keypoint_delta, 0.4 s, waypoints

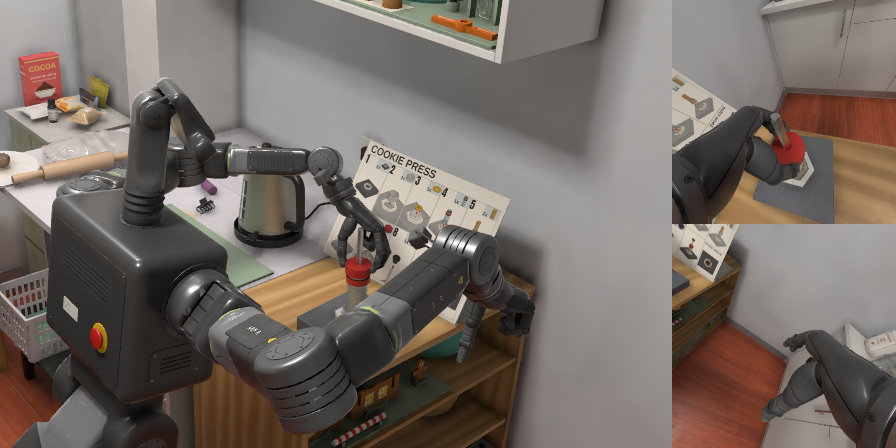R 267 783 1110, 0 100 0, 76 0 65, 96, tips 15 -12 123, 23 106 124, 6 106 125, -10 40 66, -21 39 60. L 89 942 1593, -11 92 -38, -97 -1 24, 47, tips 16 -16 124, 24 -78 126, 6 -77 125, -10 -42 56, -22 -42 51. Base. Camera 1114, 2 47 88, 100 -4 0

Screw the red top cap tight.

R501501500t500500500i499500500m499500500r500500500l500500500 L520502487487500541433498501t502471493i499515497m500515496r500501501l500500500 B500500500
